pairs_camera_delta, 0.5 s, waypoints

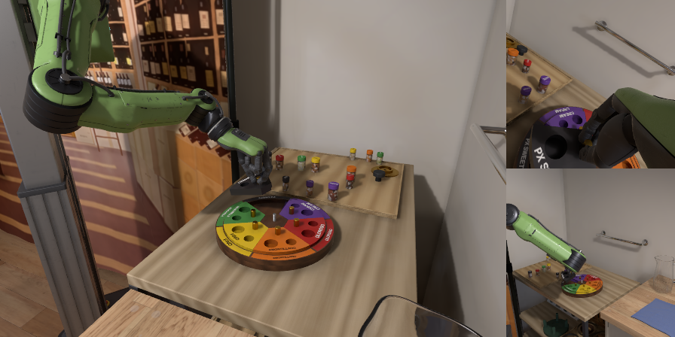R 12 23 787, 20 89 40, 93 -3 -37, 3, tips 15 36 125, 25 55 126, 6 54 125, -10 44 55. Base. Camera 444, -2 -92 -38

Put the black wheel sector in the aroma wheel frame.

position x=+23 y=+17 z=+3 rotation rx=+3.3 ry=+20.4 rz=+15.3 grip=-3 thumb thumb_x=+5 thumb_y=+14 thumb_z=-4 index index_x=-3 index_y=-11 index_z=-5 middle middle_x=+0 middle_y=-2 middle_z=-1 ring ring_x=+0 ring_y=-1 ring_z=+0 | base forward=+0 left=+0 turn_left=+0.0
